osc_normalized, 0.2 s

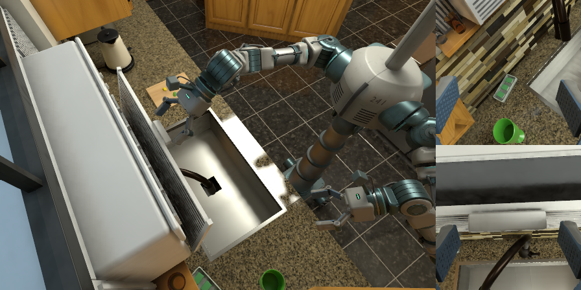R 735 -165 1522, 82 -2 -57, -4 -100 -1, 96. L 513 208 1418, 77 -48 -42, -64 -63 -43, 96. Base. Camera 821 214 2096, -26 -40 -88, -83 55 0

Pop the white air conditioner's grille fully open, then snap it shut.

[0.045, -0.005, -0.050, 0.000, 0.000, 0.000, -1.00, 0.000, 0.000, 0.000, 0.000, 0.000, 0.000, -1.00, 0.000, 0.000, 0.000]
